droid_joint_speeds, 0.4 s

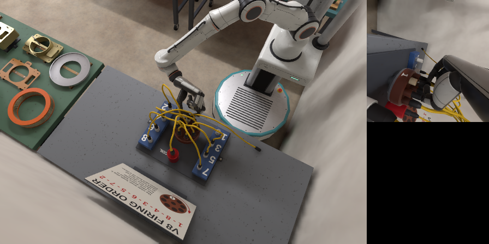R joints 48 54 74 -80 -114 10, 657 -276 155, 84 36 -41, -39 92 0, 2, tips 26 49 154, 26 81 156, 9 64 89, -14 61 79, -31 60 72. Torso joints 564. Base. Camera 1030 -115 1129, -32 -17 -93, -46 89 -1

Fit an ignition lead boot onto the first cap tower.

[0.04, 0.25, -0.31, 0.35, -0.40, 0.50, 1.00, 0.000, 0.011, -0.003, 0.003, -0.011, -0.006, 0.000, 0.000, 0.000, 0.000, 0.000, 0.000, 0.000, 0.000, 0.000, 0.000, 0.000, 0.000, 0.000]
